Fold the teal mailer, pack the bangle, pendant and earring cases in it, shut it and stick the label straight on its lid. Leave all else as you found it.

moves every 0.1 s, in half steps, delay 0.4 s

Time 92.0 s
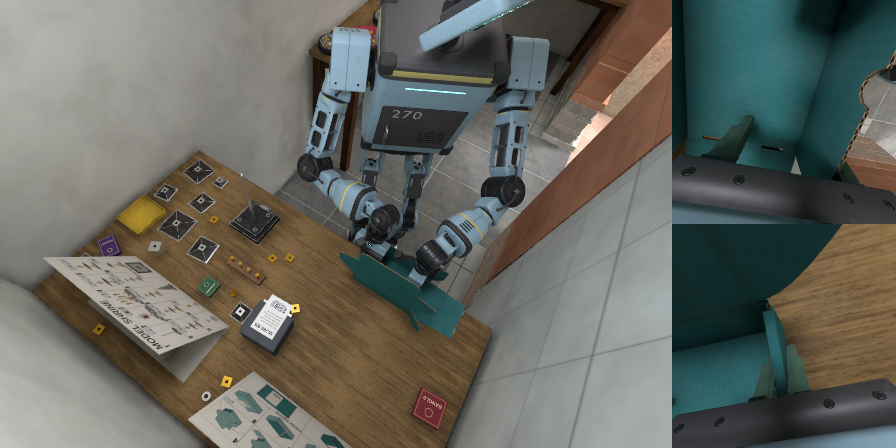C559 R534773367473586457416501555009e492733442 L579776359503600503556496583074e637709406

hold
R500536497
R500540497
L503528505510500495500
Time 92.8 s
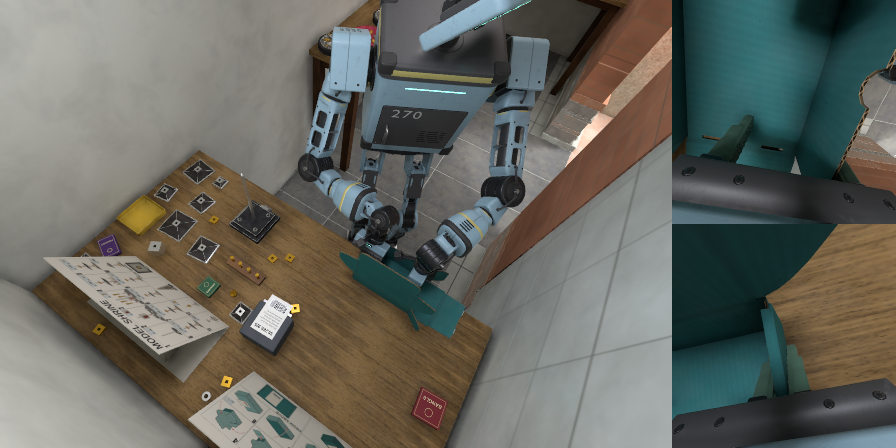C559 R534774367473586457416501555009e492733442 L579776359503600503556496583074e637709406

hold
hold
hold
hold
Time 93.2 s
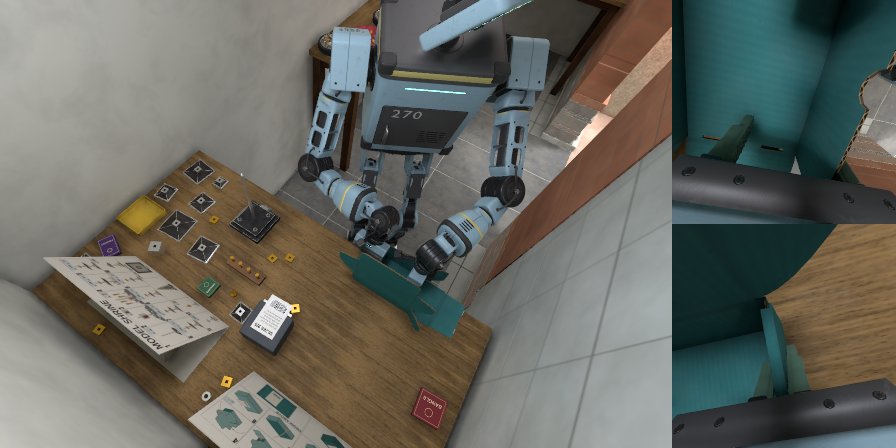C559 R534774367473587458416501555009e492733442 L579776359503600503556496583074e637709406

R500538497
R500540497
hold
hold
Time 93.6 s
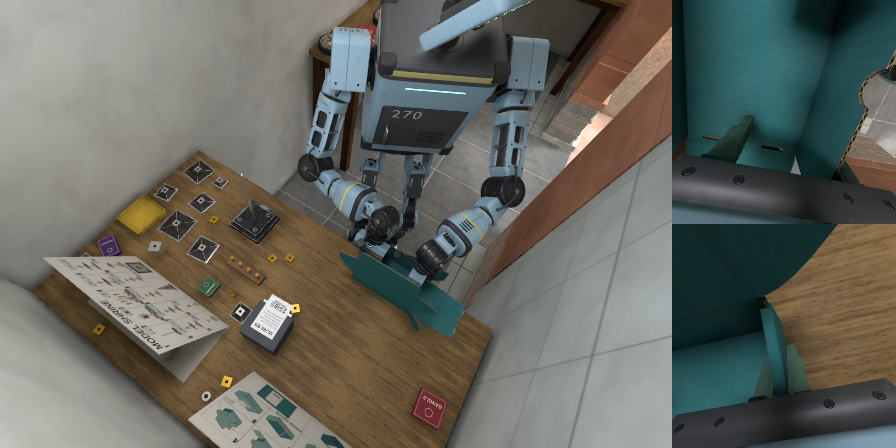C559 R534774367473587458416501555009e492733442 L579776359503600503556496583074e637709406

hold
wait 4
R498530496500500503497 L503506508e498494496
R498520496 L506480511511500496503
R498512496 L508434512
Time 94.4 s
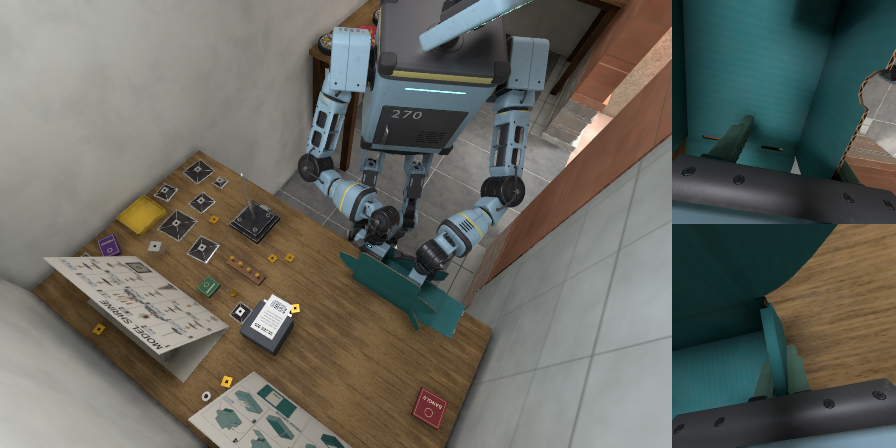C559 R535774367474587458416501555009e492733442 L579776359503600503556496583074e637709406

R497504495 L506392505503498500495
R498502496 L506396502503490505500
R498502499 L508416497504478514490
L507452485506462524500
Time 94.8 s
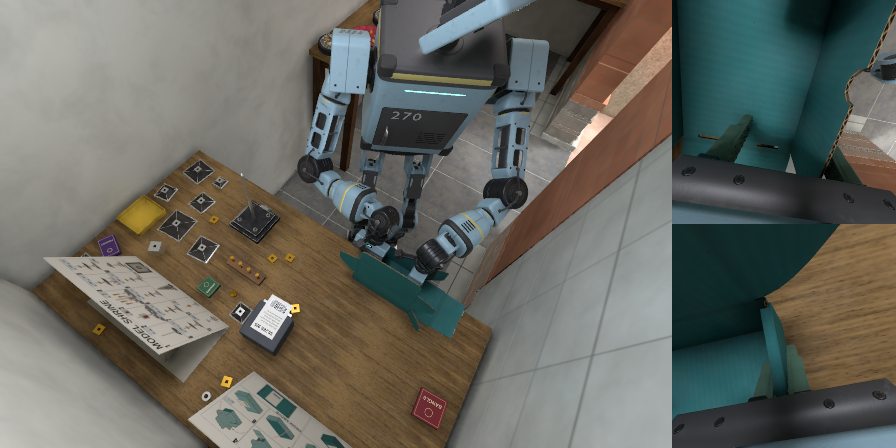C559 R535774367474587458416501555009e492734442 L580769361504600506556493583077e641707404

R497504503 L507488477505450531491
R484506513 L508506472505444534500
R466506524 L508506470505444534490
R450506534 L505504470505446534500
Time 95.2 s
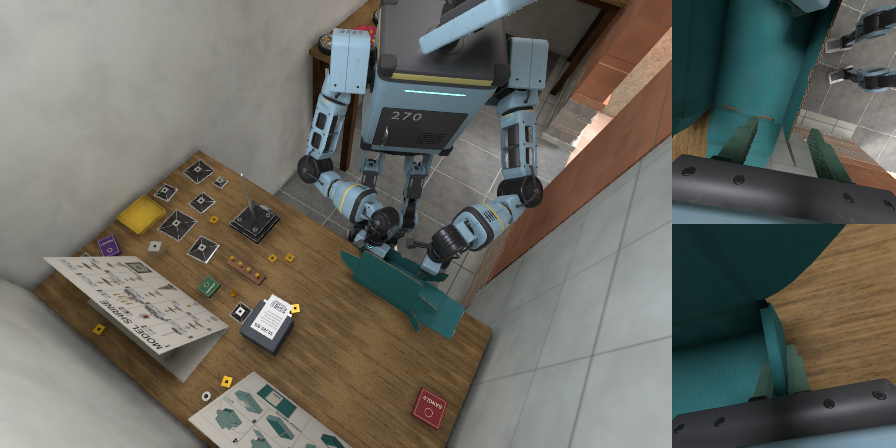C559 R534774366473586458416501555009e492733442 L582750359492599507541497591062e648703403

R441506539e440492536 L503506469504448535482
R439504540 L497514461499460538500
R442504540 L486522451495476540480
R447504537 L476532451488506535500
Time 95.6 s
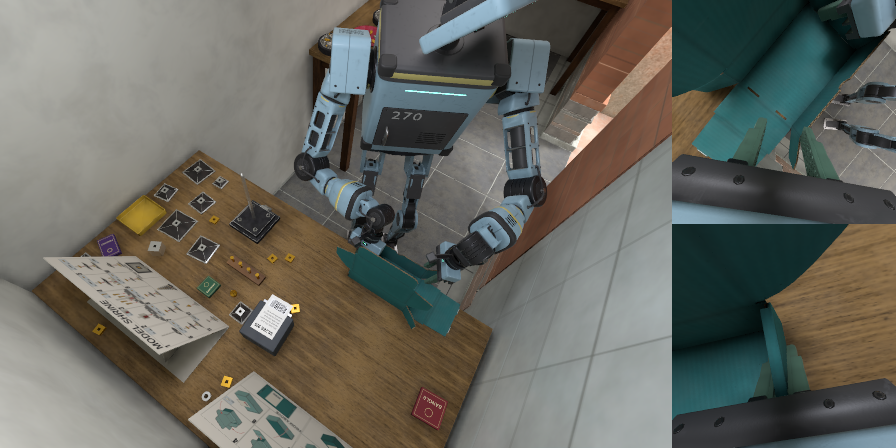C559 R529774369473586458416501555009e489734445 L583751354468595502506499600043e654708407

R458504527 L467534453483532525489
R475504513 L470530464484536515500
L478520476487528510500
L488512490493516505500
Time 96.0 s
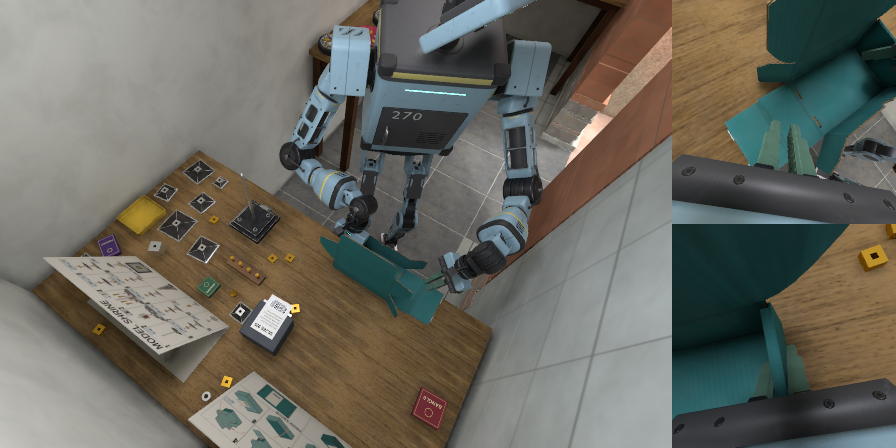C559 R516774378473586458416501555009e476732453 L581753345443582492483498598008e658715413

hold
L502504501498500499500
L502504501
hold
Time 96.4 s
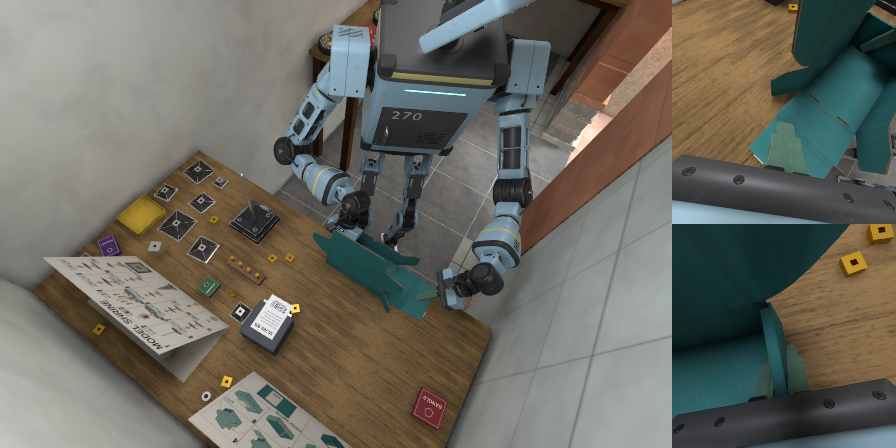C559 R512774380473586458416501555009e471730457 L574758338432573500507507600000e646711408

hold
hold
R500504503
R502506507 L499506502
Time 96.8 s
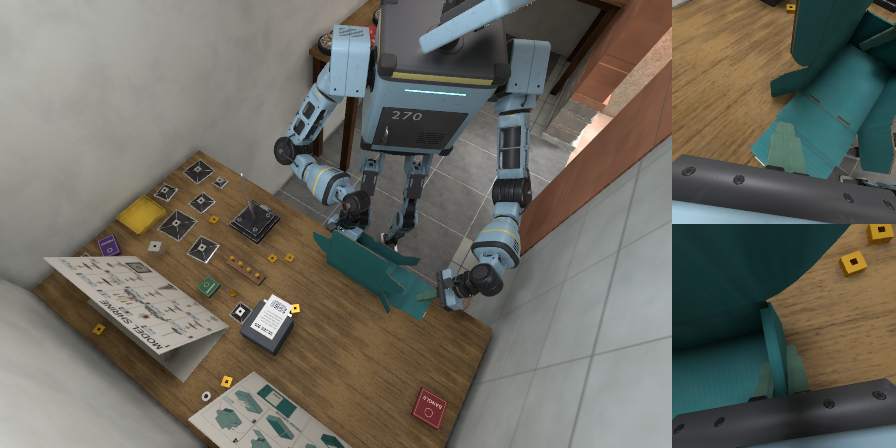C559 R512774380473586458416501555009e471730457 L574758338432574499507508599000e646712408

hold
R499504504502498501500
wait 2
L502502501
R503502500 L506502502 B500500498
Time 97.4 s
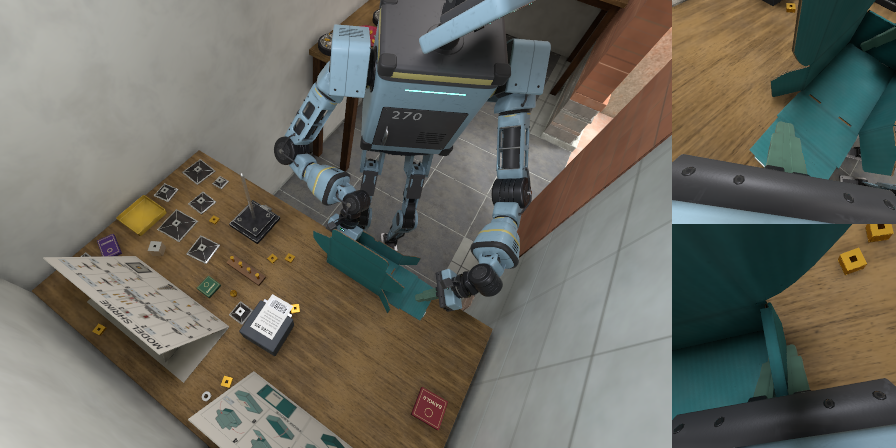C559 R512774381473587458416501555009e471730458 L574759338432574499507507599000e646712408

R508502499500498503500 L511500502500498500500 B501500495
R514502496499496502500 L519500503500496500500 B502499492
R518504494499494502500 L526502504500496500500 B502499489
R522504493500492503500 L532502506502494501500 B503499486
R526504491500492503500 L538500508502492501500 B503499483
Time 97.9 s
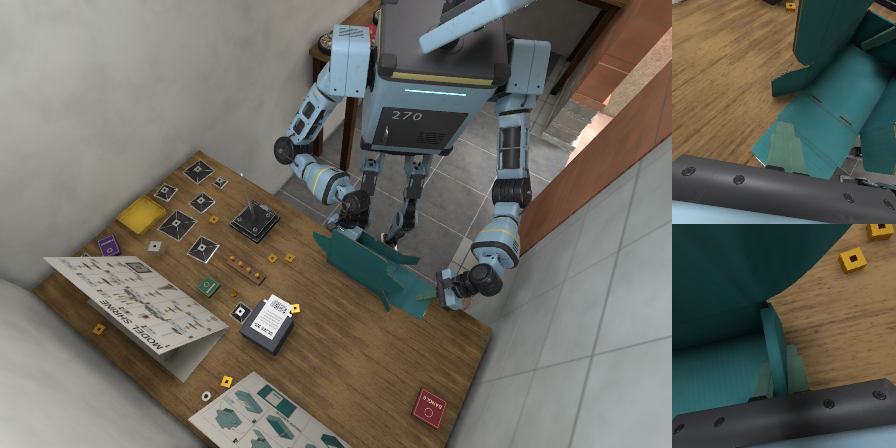C559 R512774381473587458416501555009e471731458 L574759338432574499507508599000e647712408

R530504489500492500500 L542502510500492500500 B504499481
R532504490499492502500 L542500510500492500500 B504499480
R533504489499492502500e516504482 L545500509500492500500e547506516 B504499479
R536504489499492502500 L546500511500492500500 B504499478
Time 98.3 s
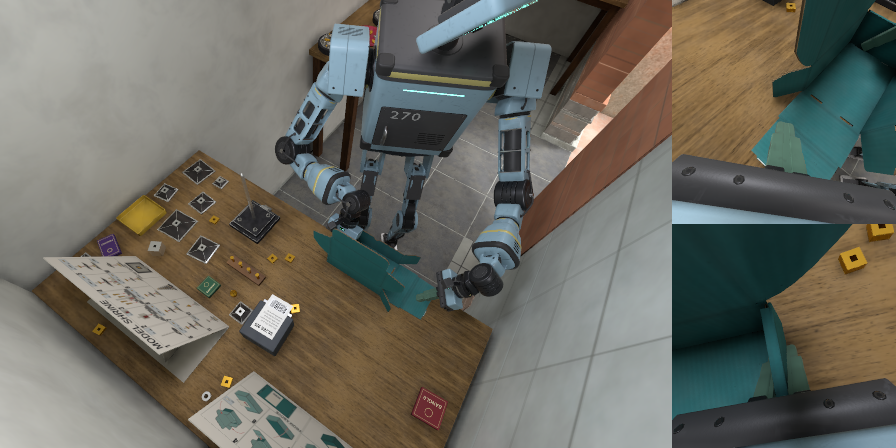C559 R512774381473587458416501554009e472731459 L575759338432573499506507600000e650715407

R535504490499492502500 L545500509500492500500 B504499479
R532504490499492502500 L543500508500494500500 B504499480
R529504491500492503500 L540500508500494500500 B504499481
R526504491499492502500 L536500507502494501500 B503499483
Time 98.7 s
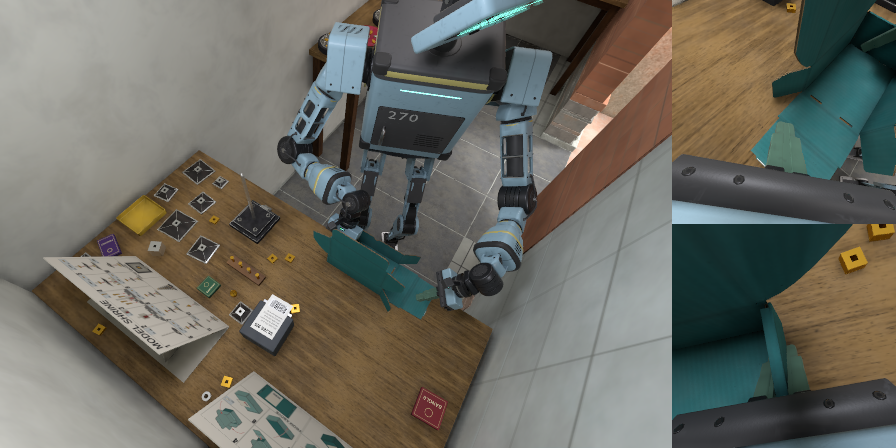C559 R512774381474587458416501554009e474732461 L575759338432574498506508600000e655717405

R522504493499494502500 L530500505502494501500 B503499486
R518504494500496503500 L523500507500496500500 B502499489
R511504496 L516500503 B501499492
R507504498499498502500 L509500502500498500500 B501500495
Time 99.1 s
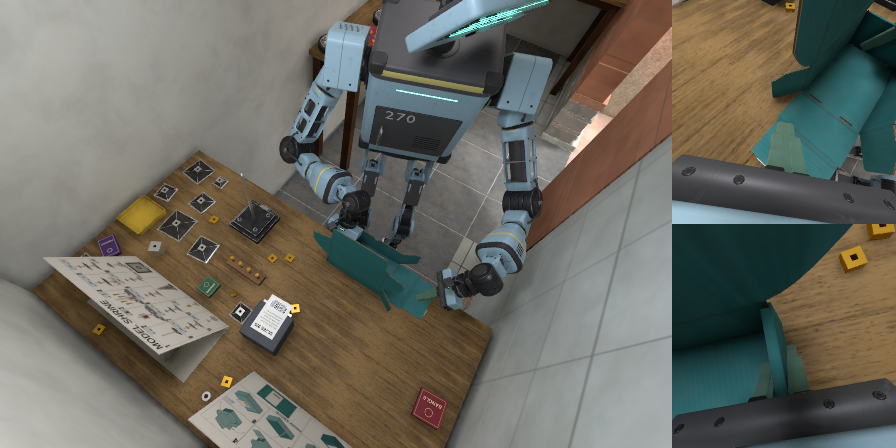C559 R512774381474587458416501554009e475733462 L575759338432574499507508599000e658718403

hold
hold
hold
hold
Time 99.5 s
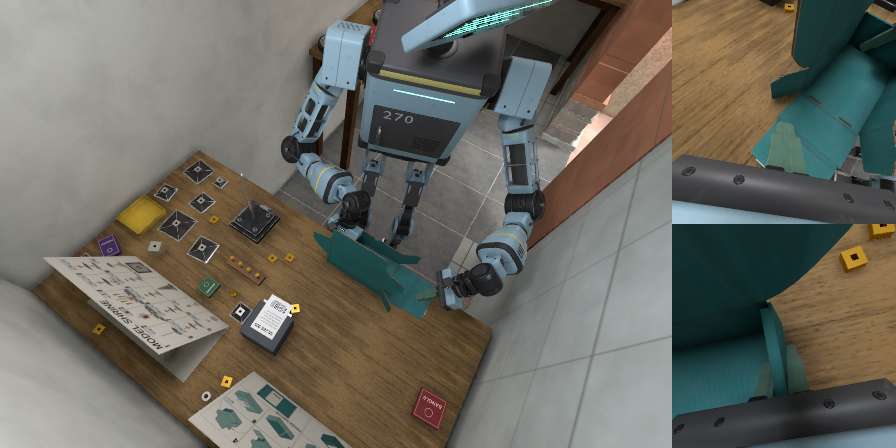C559 R512774381473587458416501555009e476734463 L574759338432573499507508599000e659718402

R500500500500500500500 L489502485496506502500
L478506468493512505500
L464508453492518506500
L456512447489520506500
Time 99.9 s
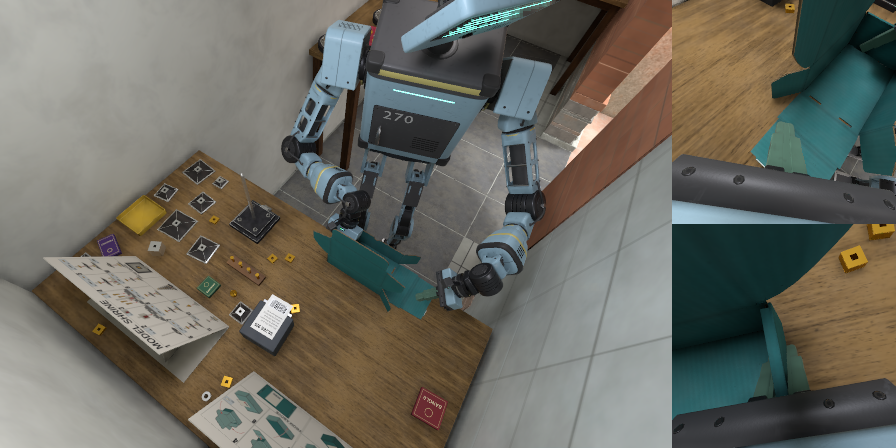C559 R512774381474587458416501555009e477734463 L575759338432573499506507600000e659719402

L444528455490514505500
L435546468494506500500
L436552482
L446550493
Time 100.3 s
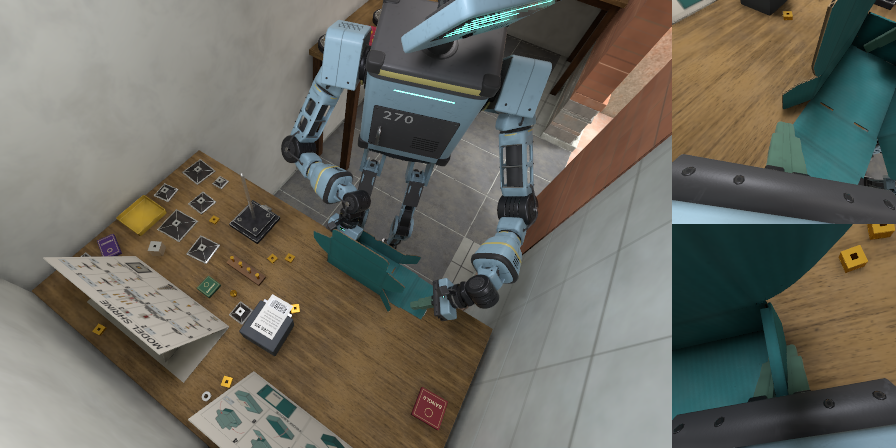C559 R512774381474587458416501554009e476734463 L567761329429570504519514597000e646715394

L462540507
L480522520
L500512521497498500500
L517504517494496498500
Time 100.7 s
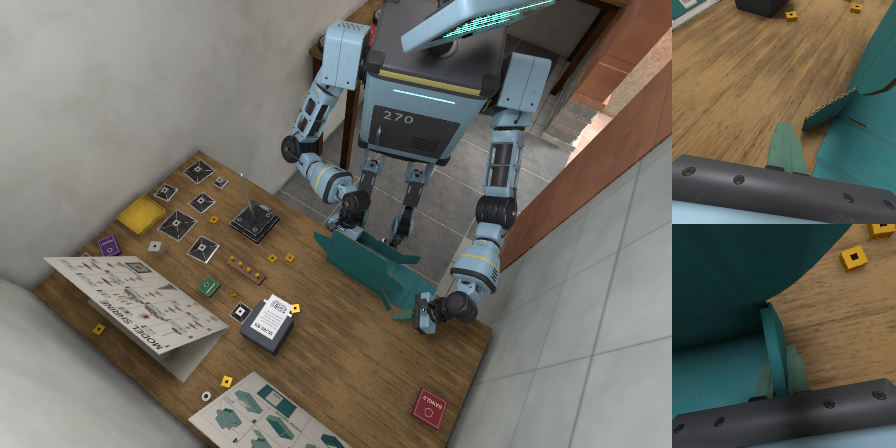C559 R512774381474587458416501554009e476734463 L553771325428570505523516596000e625710390

L525500517493492496500
L527498518493490496500
L526498519497488495500
L521498521501486493500
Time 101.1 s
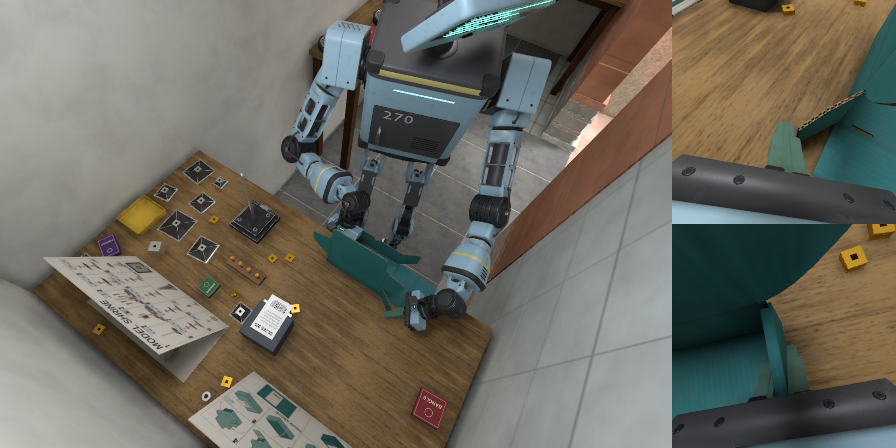C559 R512774381474587458416501554009e476734463 L552774329428570503521518596000e626714392

L522496524505480494500
L521496528509476492500
L518496534511474491500
L517494538511472491500e540508521
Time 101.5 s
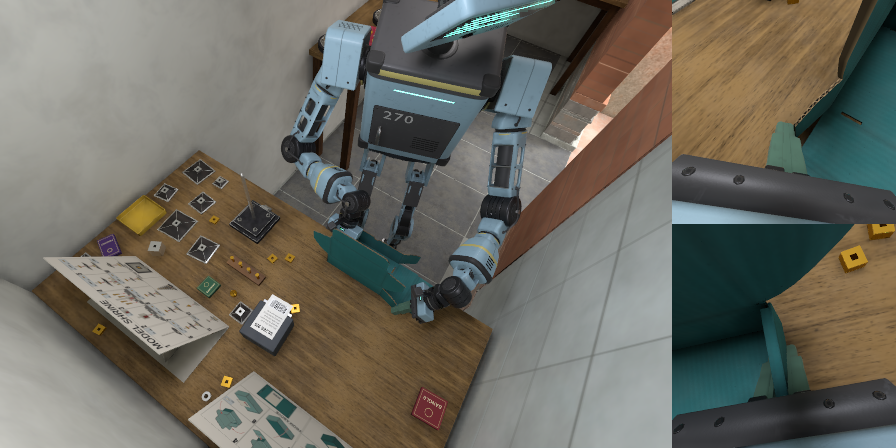C559 R512774381474587458416501554009e476734463 L559773333433573492512521597000e642721399

L510498540511478494500
L503500539511488496500
L490504536525488498500
L478508531544480498500
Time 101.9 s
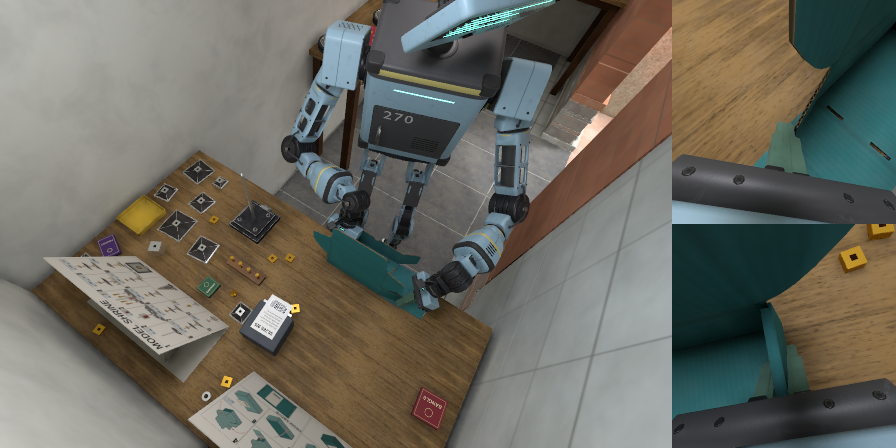C559 R512774381474587458416501555009e476734463 L563772339441579484493515599000e651724404

L475506532554470496500
L477502539552464495500
L476504540542456491500
L476502534530448484500
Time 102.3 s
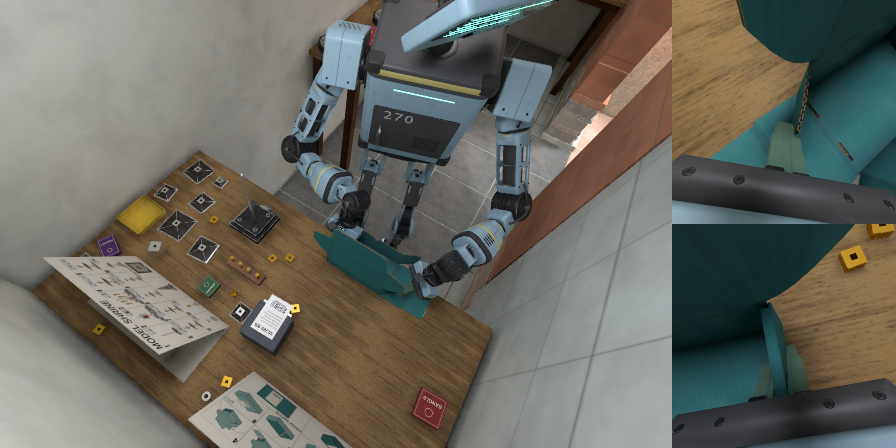C559 R512774381473587458416501555009e476734463 L562773347444583492480496598000e650725405

L472502529518444479500
L469502524510442477500
L462502517501458477500
L451502511493480481500
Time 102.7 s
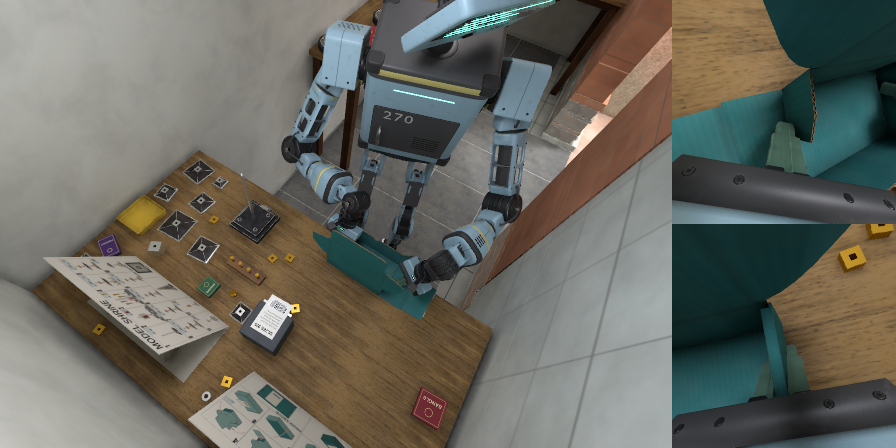C559 R512774381473587458416501555009e477734463 L557773355452588501447471580000e643727406

L450502500493492486500
L457502492
L471500491
hold
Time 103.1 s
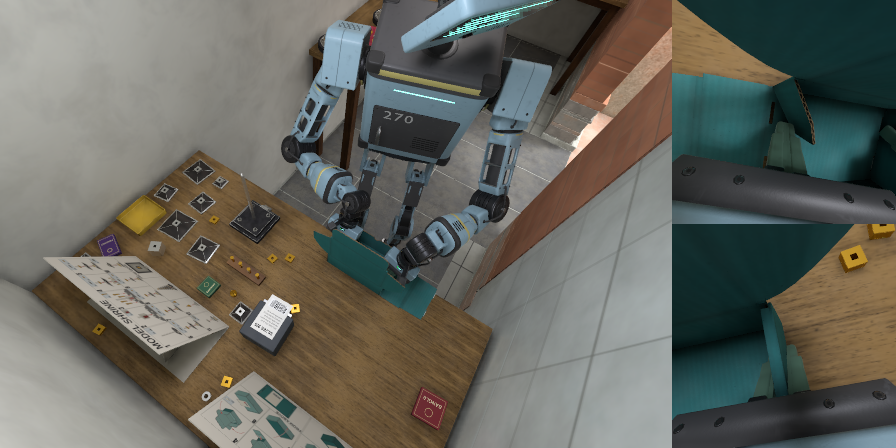C559 R512774381474587458416501555009e476734463 L549773359469594488421481559000e632729407

hold
hold
hold
L501498498
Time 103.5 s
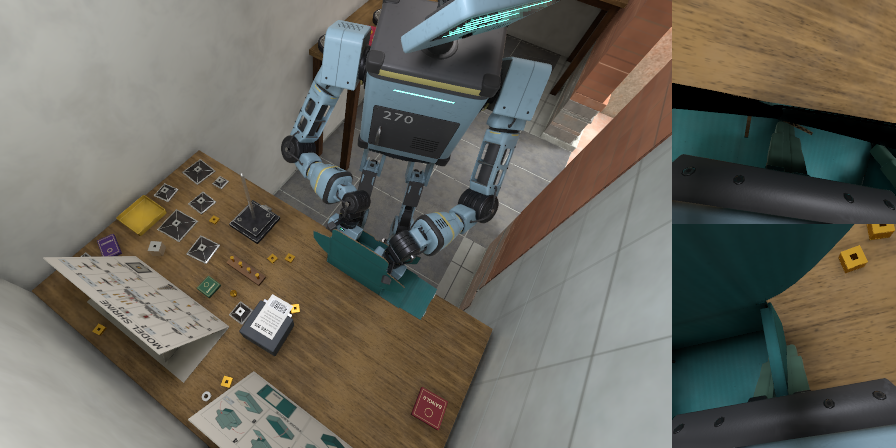C559 R512774381474587458416501555009e476734463 L542773358471595487420484558000e625727406

L500496497
hold
hold
hold
hold
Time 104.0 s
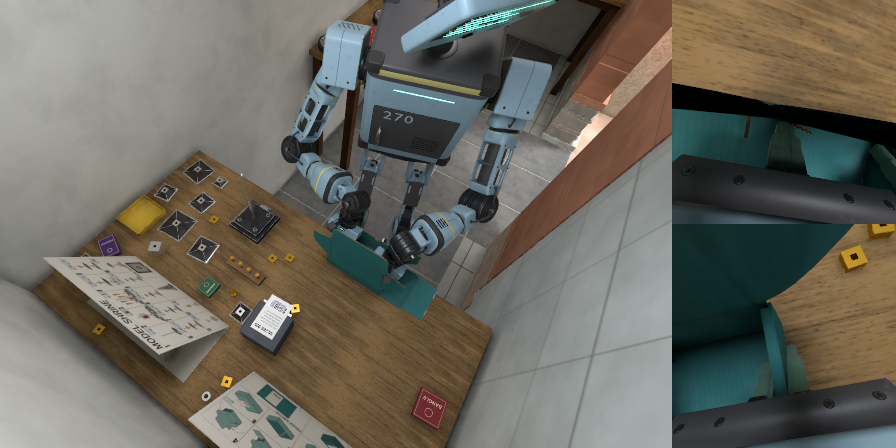C559 R512774381474587458416501555009e476734463 L543773358471595487420484558000e625727406

L504500501
L519500506
L538500508
L558500497
L577500484501500498500
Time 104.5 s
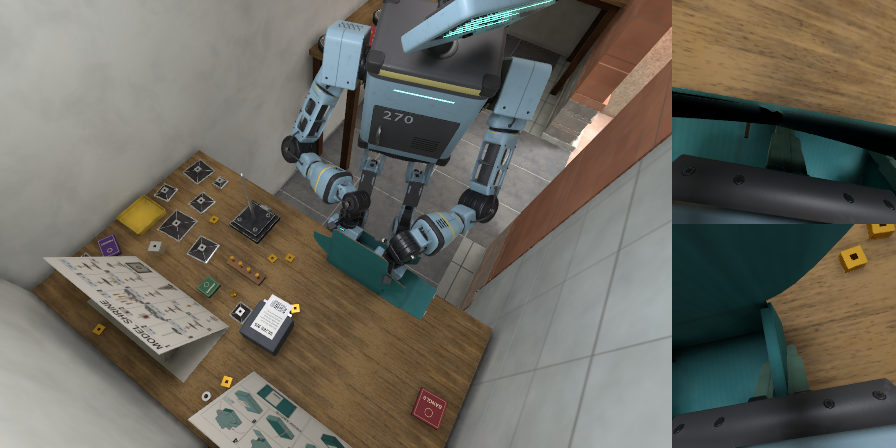C559 R512774381474587458416501555009e476734463 L543773357471595487420484558000e625727406

L588498486512500489500
L597498501523500480500
L598496524521500481500
L603498546516500487500
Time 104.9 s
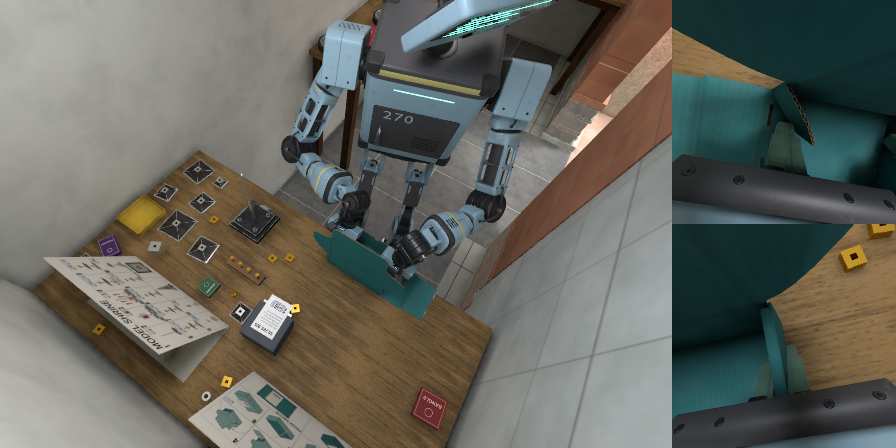C559 R512774381474587458416501555009e476734463 L555772356471595487420484558000e636728407

L597500562508500494500
L583500572503500497500
L554502575
L523502572
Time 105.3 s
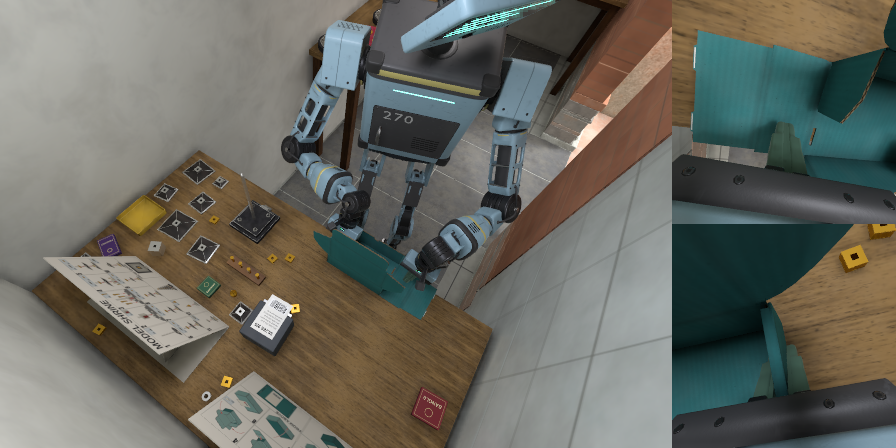C559 R512774381474587458416501555009e476734463 L577772361483599501418486555000e649727408

L480504554
L451504532
L447504510
L459504489
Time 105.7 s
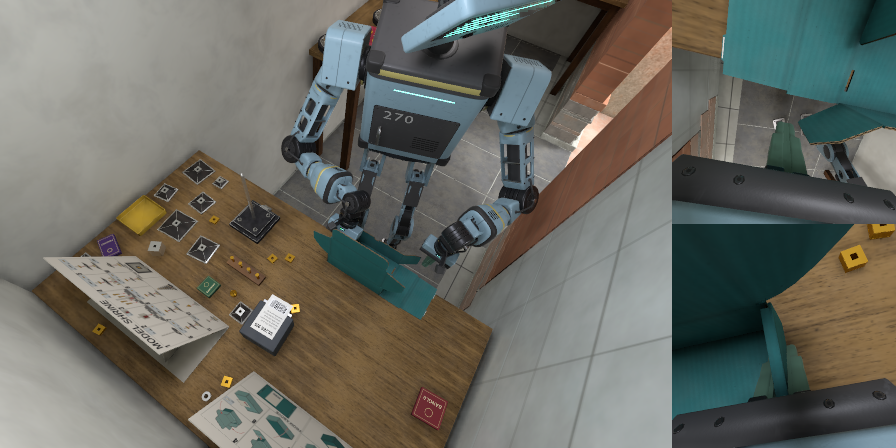C559 R512774381474587458416501555009e476734463 L590772376484599501418486555000e664729418

L482502466
L496500449
L491500443
L479500445
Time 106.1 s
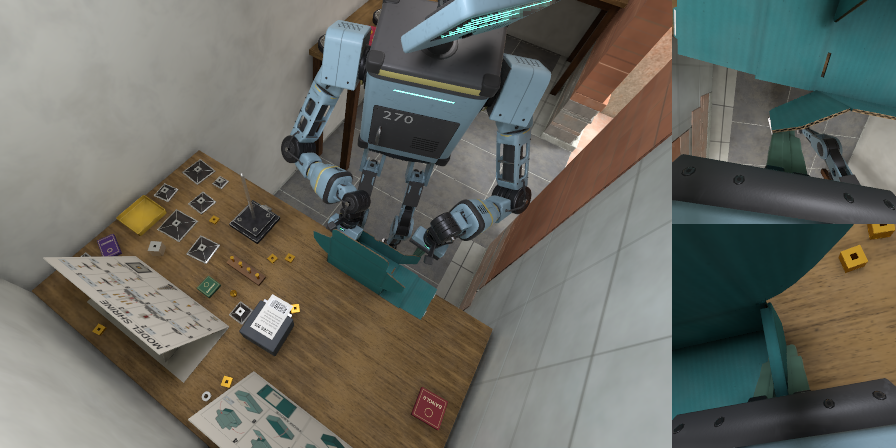C559 R512774381474587458416501555009e476734463 L581773380484599501418486555000e658731418

L465500454
L455500464
L446500480
L441500495
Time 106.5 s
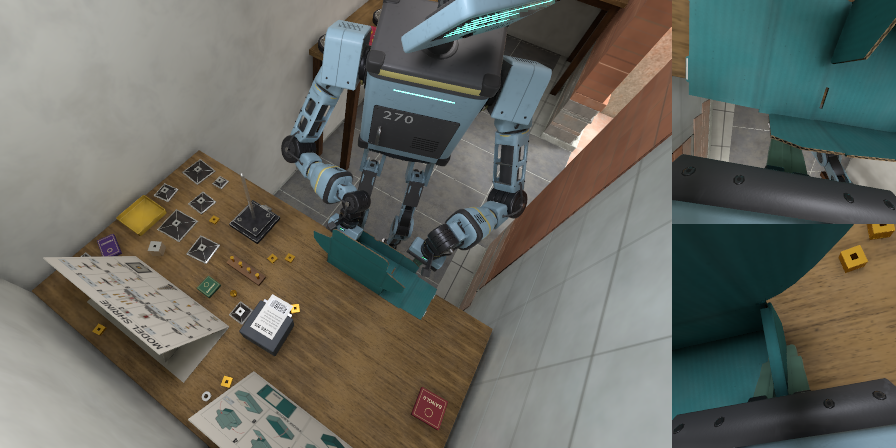C559 R512774381474587458416501555009e476734463 L577773368485599502418486555000e650729411

L443500509
L446500523
L455500537500500500500e475504505
L464500548
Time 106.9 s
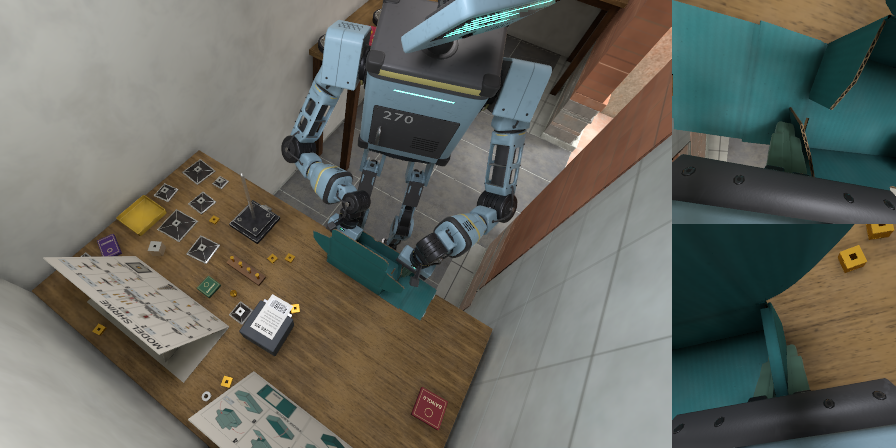C559 R512774381473587459417501555009e477734463 L566773363485599502418486555000e639728406

L479500546
L492502540
L498500524
L500500506
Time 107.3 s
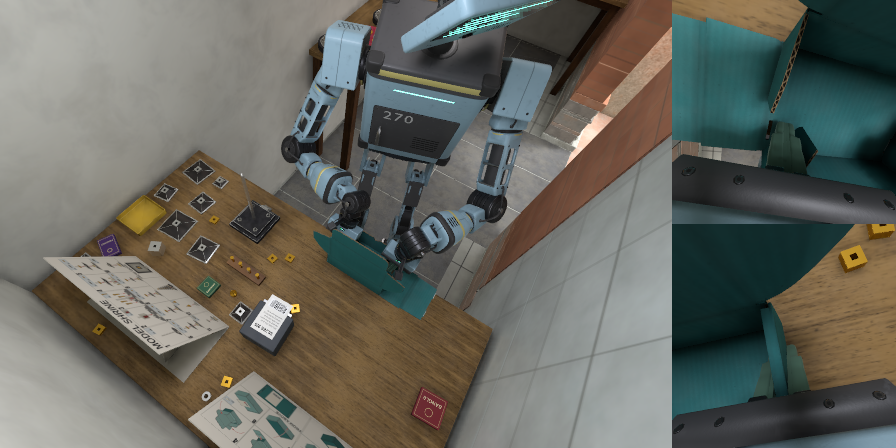C559 R512774381474587458416501555009e476734463 L556773370485599502418487555000e632729408

L504500480
L511500459
L530500447
L552498442499500502500
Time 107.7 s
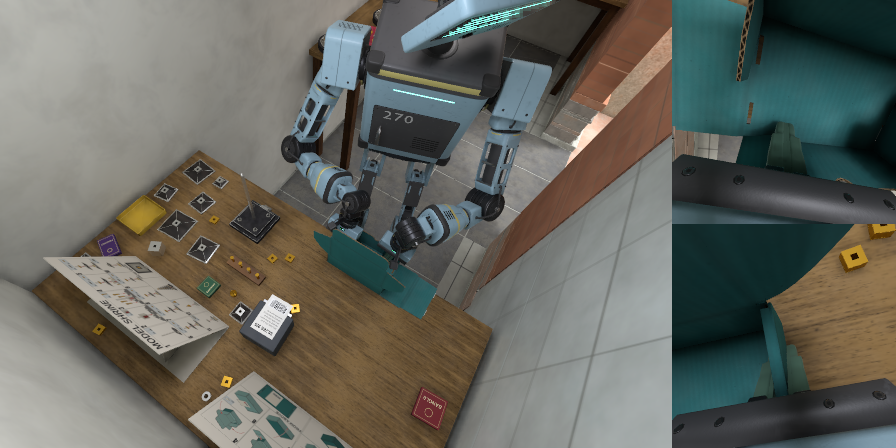C559 R512774381474587458416501554009e476734463 L555773376485599501418486555000e633730410

L569492451489500506500
L575486464478500513500
L576482470463498521500
L573476470451498526500
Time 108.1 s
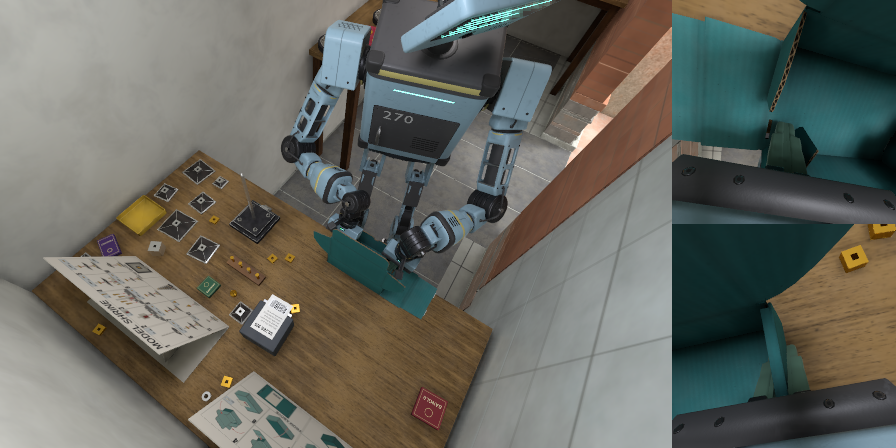C559 R512774381474587458416501554009e476734463 L561773365484599502418486555000e636728406

L571480485444496528500
L567486499441494529500
L562494511441492526500
L558496515442492524500
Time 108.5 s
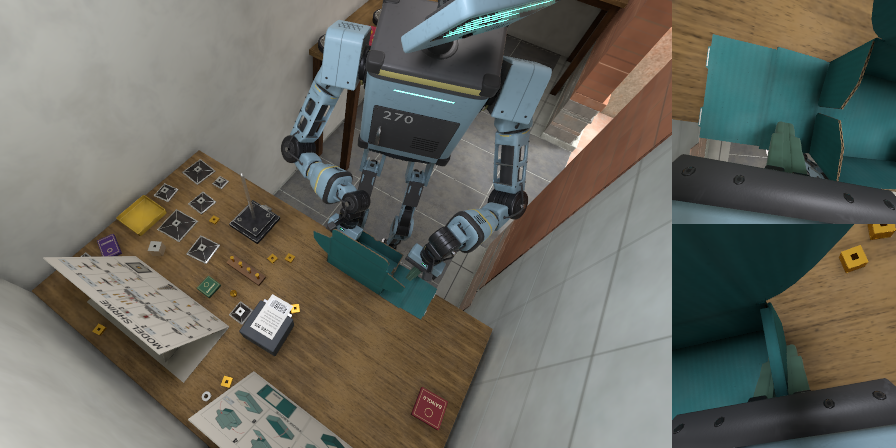C559 R512774381474587458416501554009e476734463 L578769357470592476419489558000e659729414

L547498516453494521500
L534500513469496515500
L516502506484498507500
hold
